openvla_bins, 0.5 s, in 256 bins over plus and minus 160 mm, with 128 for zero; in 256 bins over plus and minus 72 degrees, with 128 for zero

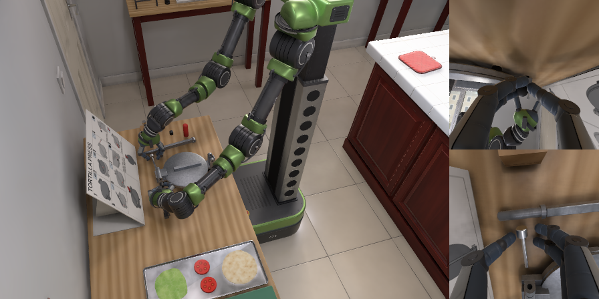R -318 30 1637, -1 67 74, 93 -26 25, 28, tips 0 -22 145, 12 25 147, -12 21 147. L -253 156 1495, -15 -22 96, -98 16 -11, 4, tips 0 13 145, 12 -2 144, -12 -15 146. Base. Camera 2133, 2 -67 -74

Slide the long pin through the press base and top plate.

127 128 129 131 127 128 20 128 134 128 128 123 128 128 124 128 128 128 128 128 128 128 0 128 128 128 128 128 128 128 128 128 128 128 128
